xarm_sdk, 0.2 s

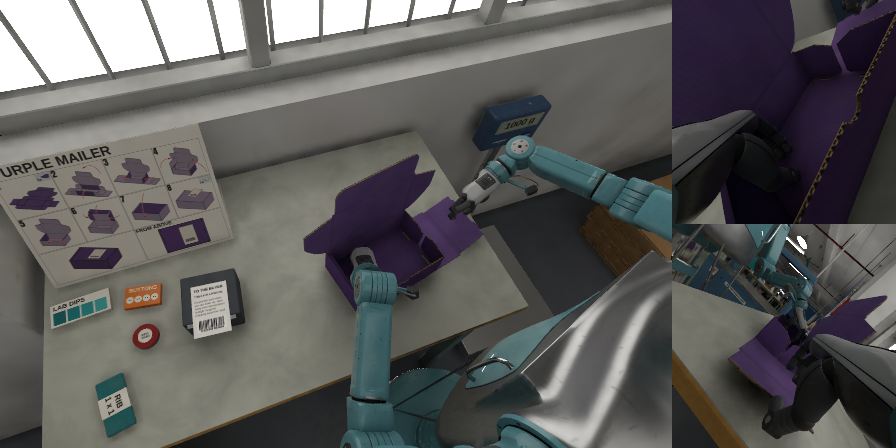R 429 -251 34, 2 40 -92, 2 92 40, 29, tips 16 17 107, 16 77 108, 6 44 74. L 444 57 18, 2 -1 -100, -89 46 -2, 24, tips 14 -28 125, 21 -66 126, 4 -66 125. Base. Camera 194 362 881, 40 -34 -85, -58 -81 5
right.set_servo_cartesian([428.9, -251.1, 33.6, 156.7, 0.6, 178.3])
right.set_gripper_position(256)
right.move_thumb(16.2, 16.6, 106.6)
right.move_index(16.1, 77.2, 107.5)
right.move_middle(6.1, 43.7, 74.1)
left.set_servo_cartesian([443.7, 56.6, 18.3, -178.6, 0.2, -117.1])
left.set_gripper_position(210)
left.move_thumb(14.0, -27.7, 124.6)
left.move_index(20.9, -66.4, 125.5)
left.move_middle(4.1, -66.5, 125.3)
base.move(0.0, 0.0, 0.0)

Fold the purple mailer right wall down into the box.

right.set_servo_cartesian([429.2, -243.7, 31.7, 155.9, 0.1, 178.4])
right.set_gripper_position(219)
right.move_thumb(16.2, 20.7, 105.4)
right.move_index(16.0, 77.8, 107.7)
right.move_middle(6.1, 43.7, 74.5)
left.set_servo_cartesian([443.4, 56.6, 4.9, -178.2, 0.1, -117.0])
left.set_gripper_position(82)
left.move_thumb(19.1, -36.1, 123.3)
left.move_index(20.8, -66.0, 124.9)
left.move_middle(4.2, -66.7, 125.3)
base.move(0.0, -0.1, 0.0)
